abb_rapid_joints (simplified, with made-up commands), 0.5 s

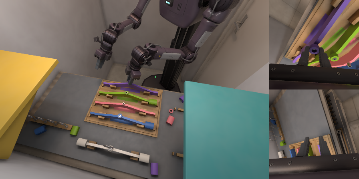R joints 27 10 -28 89 -18 -76 -66, 642 -87 1006, 58 0 -81, -76 -37 -54, 24. L joints 12 -1 -19 101 25 -95 156, 539 113 980, 29 -9 -95, 32 95 1, 24. Torso joints 851. Base. Camera 778 502 1595, -32 -44 -84, -81 59 -1
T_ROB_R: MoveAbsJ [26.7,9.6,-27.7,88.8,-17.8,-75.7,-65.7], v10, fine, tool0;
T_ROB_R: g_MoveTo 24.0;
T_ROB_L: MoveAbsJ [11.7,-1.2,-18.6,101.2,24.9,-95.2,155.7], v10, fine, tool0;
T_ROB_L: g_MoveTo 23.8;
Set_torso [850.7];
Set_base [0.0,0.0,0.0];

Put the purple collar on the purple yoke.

T_ROB_L: MoveAbsJ [11.0,-2.0,-17.5,100.0,24.8,-93.4,154.5], v30, fine, tool0;
T_ROB_L: g_MoveTo 0.3;
Set_base [0.1,0.0,0.0];
